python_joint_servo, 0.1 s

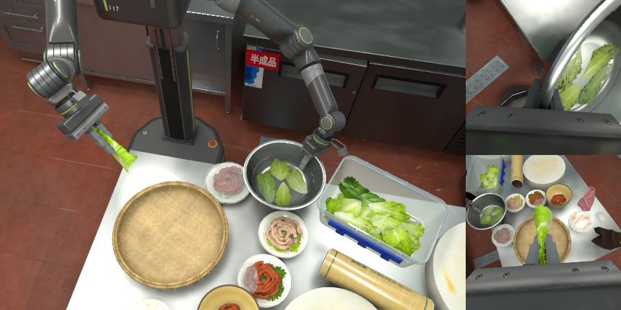R joints 73 -9 60 35 -95 148, 675 123 1271, 23 62 -75, 94 -35 0, 7. L joints -6 55 53 93 -61 2, 346 627 835, 33 -28 -90, 69 -58 43, 12. Torso joints 857. Camera 1206 508 2127, -55 -9 -83, -19 98 2
right.servo_j([1.276, -0.157, 1.053, 0.607, -1.661, 2.590])
right.gripper.move(0.007)
left.servo_j([-0.105, 0.960, 0.925, 1.620, -1.061, 0.036])
left.gripper.move(0.012)
torso.move(0.857)

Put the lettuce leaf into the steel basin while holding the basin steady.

right.servo_j([1.277, -0.157, 1.055, 0.606, -1.663, 2.592])
right.gripper.move(0.008)
left.servo_j([-0.112, 0.963, 0.921, 1.635, -1.058, 0.022])
left.gripper.move(0.000)
